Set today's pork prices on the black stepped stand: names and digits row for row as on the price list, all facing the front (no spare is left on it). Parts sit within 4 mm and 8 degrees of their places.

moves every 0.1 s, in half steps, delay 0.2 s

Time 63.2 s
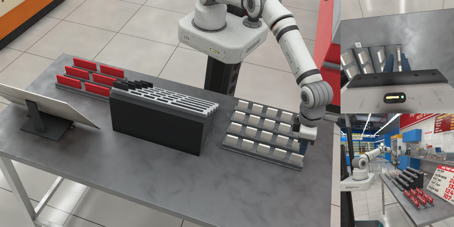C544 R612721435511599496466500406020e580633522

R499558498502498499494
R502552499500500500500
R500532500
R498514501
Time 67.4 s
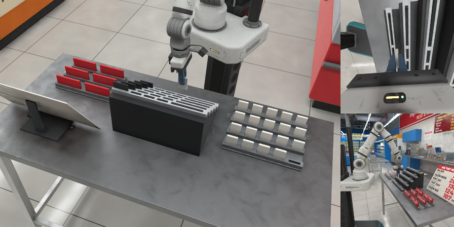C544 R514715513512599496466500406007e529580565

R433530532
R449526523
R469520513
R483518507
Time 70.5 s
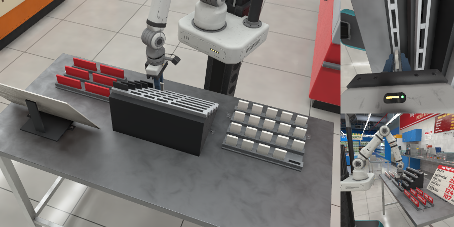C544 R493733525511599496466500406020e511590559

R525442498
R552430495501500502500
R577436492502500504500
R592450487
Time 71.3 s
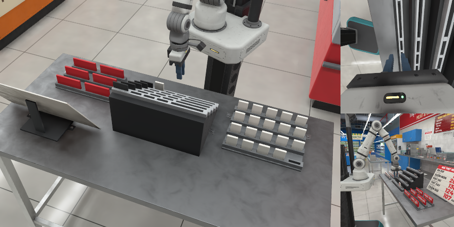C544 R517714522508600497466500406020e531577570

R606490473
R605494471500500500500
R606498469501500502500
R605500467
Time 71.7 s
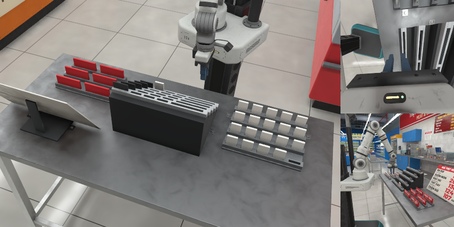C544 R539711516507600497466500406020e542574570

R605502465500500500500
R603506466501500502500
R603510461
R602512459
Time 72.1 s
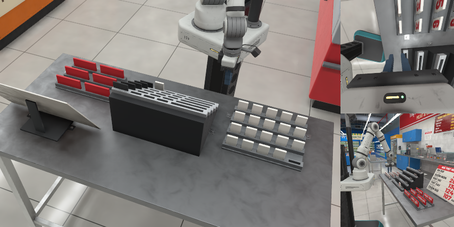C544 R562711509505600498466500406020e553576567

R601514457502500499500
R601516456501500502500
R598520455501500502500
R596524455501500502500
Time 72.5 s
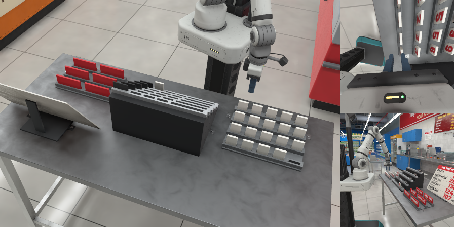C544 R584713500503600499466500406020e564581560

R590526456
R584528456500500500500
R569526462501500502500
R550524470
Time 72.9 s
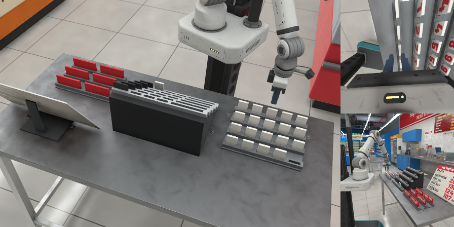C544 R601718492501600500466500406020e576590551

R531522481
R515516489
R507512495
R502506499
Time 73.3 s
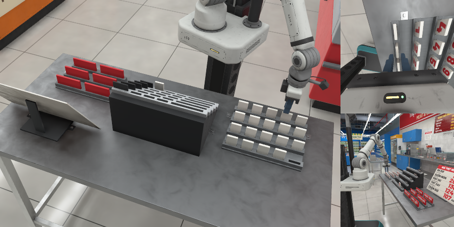C544 R613724485500600501466501406020e584599545

R500504500
hold
hold
hold
R501520502
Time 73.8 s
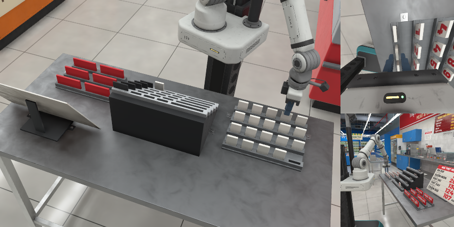C544 R614725485500600500466500406020e585600544

R503540501500500500494
R502542499
R502530499
R498516501
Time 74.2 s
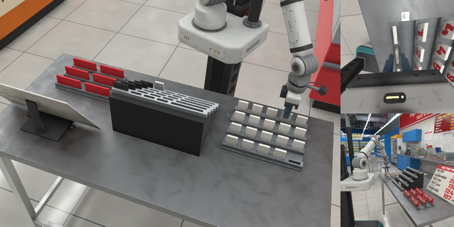C544 R614731485500600500466500406019e586603543

hold
R500500500
R500498500500500500486
hold
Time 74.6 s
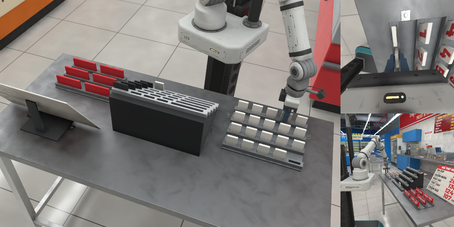C544 R614734485500600500466500406014e586605541

R500500500
hold
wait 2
R500484500
R500464500
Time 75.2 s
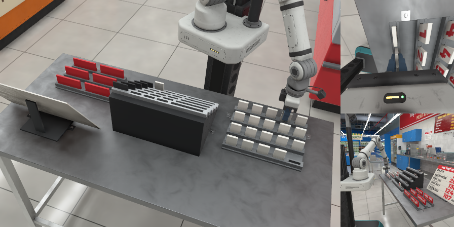C544 R614734485500600500466500406007e586605541

R498436501
R493416503
R472414510
R447428518
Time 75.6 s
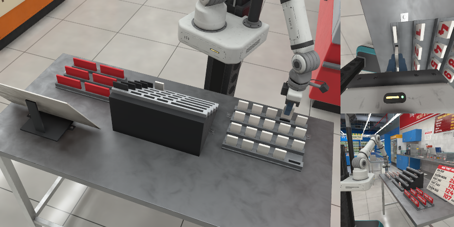C544 R614724485500600500466500406007e585601544

R422452526
R407472530
R399486534
R397494534
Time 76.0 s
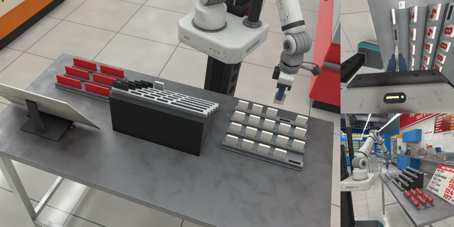C544 R603711488501600500466500406007e576589552

R398500532
R398504532
R399508534
R399510534
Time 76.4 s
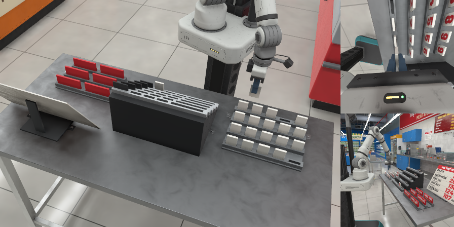C544 R579710496501600500466500406007e565582558

R398510532
R398512532
R399516534
R399516534
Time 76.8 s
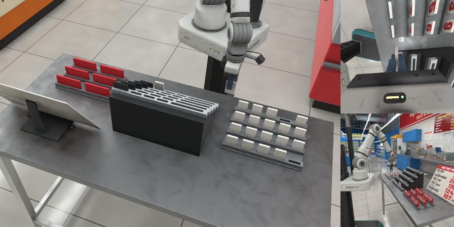C544 R557712504501600500466500406007e555579561

R398518532
R398520532
R401522533
R402522530
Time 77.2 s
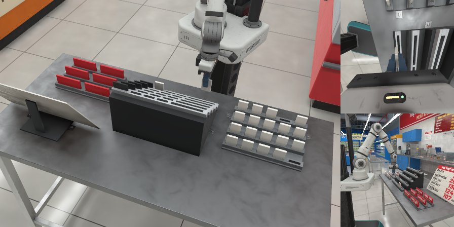C544 R535715511501600500466500406007e544578562

R407524530
R412526528
R428524524
R444522517
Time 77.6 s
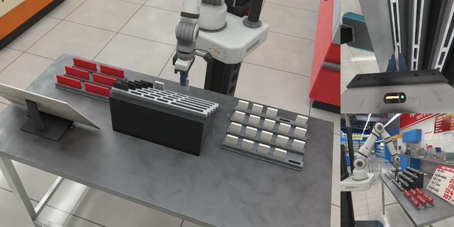C544 R517720517501600500466500406007e533580562

R465520510
R482516503
R494512500501500502500
R498508501
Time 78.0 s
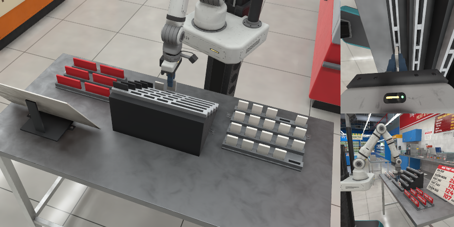C544 R504725521501600500466500406007e525583561

hold
hold
hold
R500506500
R499512498
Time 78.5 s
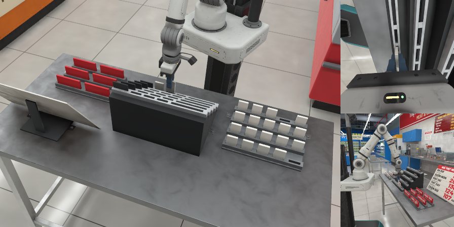C544 R504727521500600500466500406007e524584559

R497516499
R500518500
R500520500498500501500
R500520500
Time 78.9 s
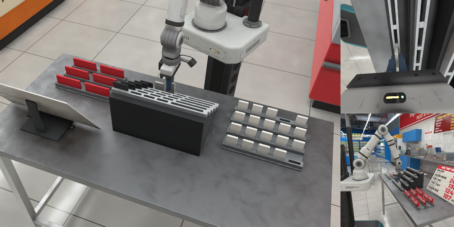C544 R504729521500600501466501406007e523586558

R500514500
hold
hold
R500502500500500500513
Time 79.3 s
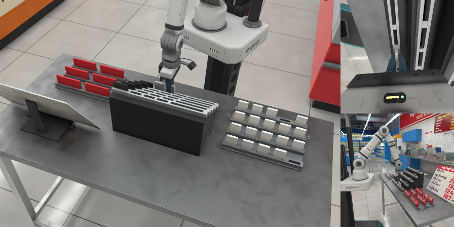C544 R504732521500600500466500406007e521588555

hold
hold
hold
hold
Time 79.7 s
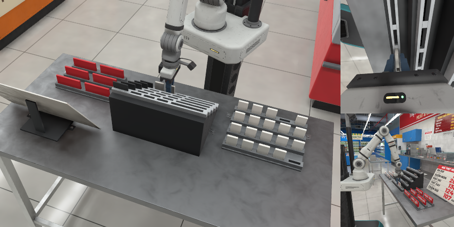C544 R504733521500600500466500406020e521588555

R500500500
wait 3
R500484500
R504466500
R520444502
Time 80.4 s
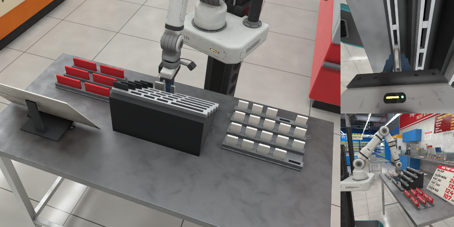C544 R504733521500600500466500406020e521588555

R540432503
R565438501
R586454499
R599474493
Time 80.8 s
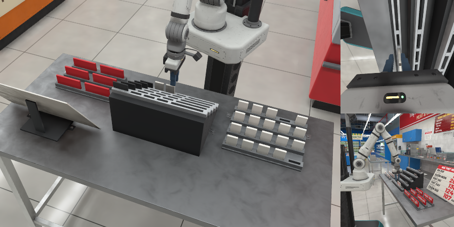C544 R509720521500600499466499406020e527581563

R602486485
R603494481
R603500476
R601506471
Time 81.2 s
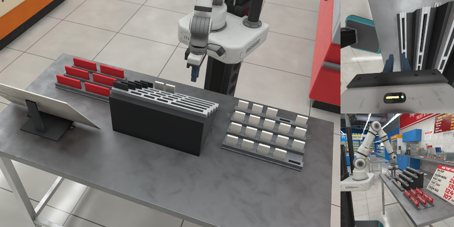C544 R528715520499600500466500406020e540576567

R598510465
R596514460
R594516456
R587520455
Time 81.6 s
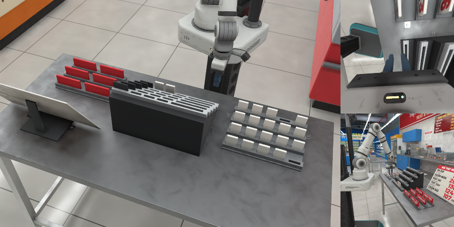C544 R552716512499600500466500406020e550578564

R579522456
R562524461
R545522468
R526520478
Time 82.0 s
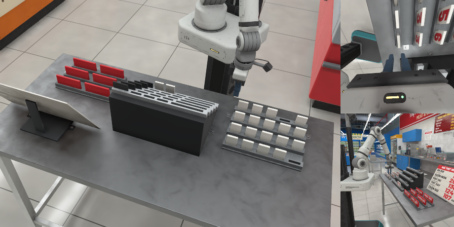C544 R570720503499600500466500406020e560583556

R513516490
R505512496
R501508497
hold
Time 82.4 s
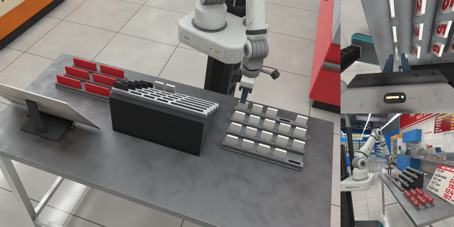C544 R575725499499600500466500406020e564587551

hold
hold
R501522502
R501542502500500500494
R500544500
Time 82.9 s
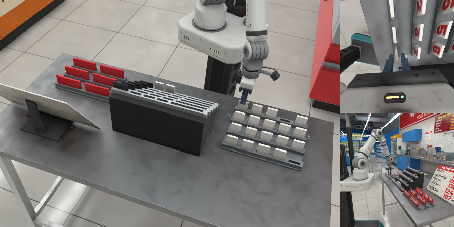C544 R575725499500600500466500406020e564588550

R500530500
R501516502
hold
hold
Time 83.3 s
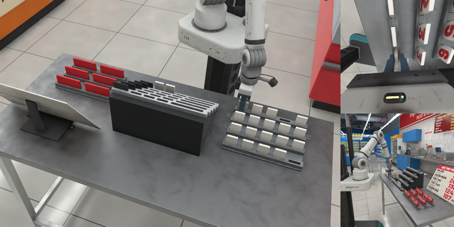C544 R575733499500600500466500406015e566593545

R500498500500500500486
hold
R500500500
hold
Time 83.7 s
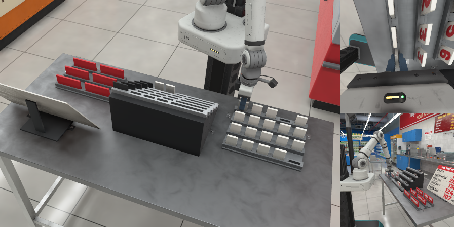C544 R575734499500600500466500406010e566593544

hold
hold
R500482500
R500462500
R498438501
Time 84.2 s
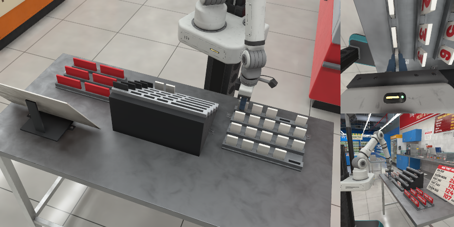C544 R575734499500600500466500406007e566593544

R494426502
R471434508
R442454518
R415474525
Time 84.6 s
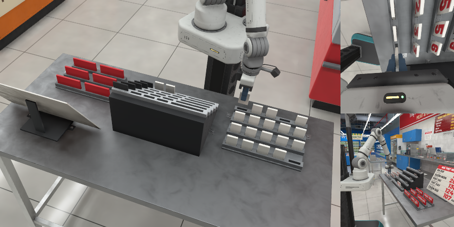C544 R574720500500600500466500406007e564586552

R398490530
R392502532
R391508530
R391512530
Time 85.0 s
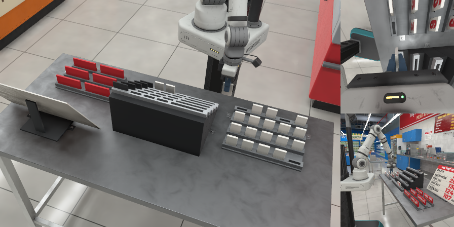C544 R555716505500600500466500406007e554580559

R394516531
R396520531
R403524528
R419526523
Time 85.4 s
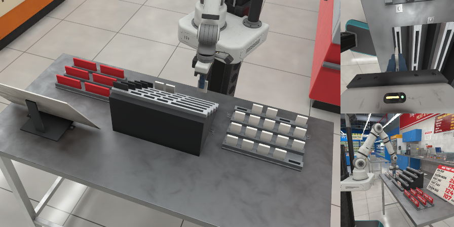C544 R532718512501600500466500406007e542580561

R438526517
R463524511
R483520505
R494514500
